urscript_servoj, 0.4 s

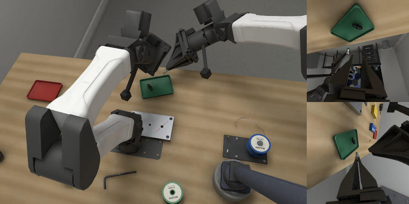R joints 49 49 70 17 44 46, 317 219 68, -23 84 -49, -26 44 86, 5. L joints 6 -41 145 34 82 -24, 291 270 93, 64 -21 -74, 47 86 17, 28. Camera -165 126 662, 49 17 -85, 20 -98 -8
servoj([0.8585, 0.8629, 1.2138, 0.2906, 0.7645, 0.7992]) # right
rq_move(239) # right
servoj([0.1015, -0.7152, 2.5324, 0.5941, 1.4306, -0.4126]) # left
rq_move(161) # left

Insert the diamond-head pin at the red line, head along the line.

servoj([0.9170, 0.8000, 1.2475, 0.3573, 0.8374, 0.5706]) # right
rq_move(255) # right
servoj([-0.0140, -0.5549, 2.4282, 0.7417, 1.4597, -0.4260]) # left
